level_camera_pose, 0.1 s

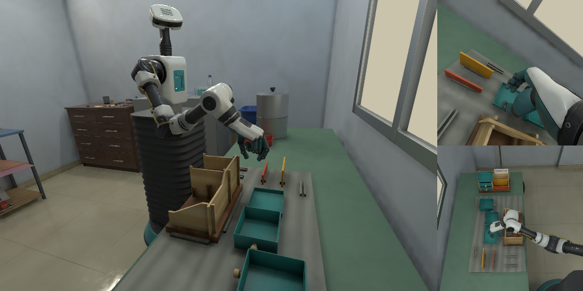R 100 261 649, 7 99 10, 94 -4 -33, 28, tips 15 25 124, 24 68 125, 6 68 125, -10 40 65, -22 39 58. Base. Camera 411, -2 32 95, 100 5 0
R525565412507599510594496467028t500500500i500500500m500500500r500500500l500500500 B500500500

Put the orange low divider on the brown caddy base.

R533572423507599512594497467028i499500500r500500501l500500501
